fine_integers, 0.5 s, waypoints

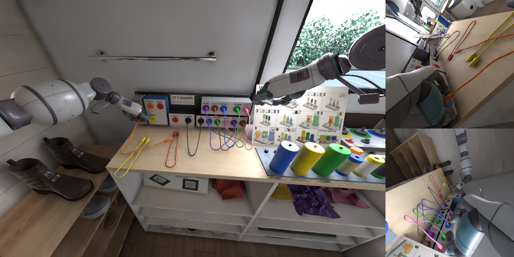R 707 -280 253, 64 -6 -77, 9 100 -1, 14, tips 24 34 133, 26 82 136, 9 54 93. L 915 311 48, 42 -3 -91, 8 100 0, 0, tips 24 -44 133, 27 -72 135, 9 -56 78. Base. Head 0 35. Camera 262 0 455, 81 0 -58, 0 -100 0
70704,-27955,25309,998,24466,-510,1364,2424,3391,13271,2563,8206,13557,890,5384,9274,91466,31100,4779,1154,27029,-201,0,2394,-4420,13270,2748,-7212,13505,864,-5642,7822,0,0,0,-17,6194

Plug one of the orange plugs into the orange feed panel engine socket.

70790,-27960,25249,998,24474,-508,1379,2427,3345,13337,2557,8211,13554,891,5385,9285,92296,31087,5089,1115,27008,-207,0,2855,-7054,11717,3250,-4712,11795,868,-5639,7762,22,0,-3,-13,6196
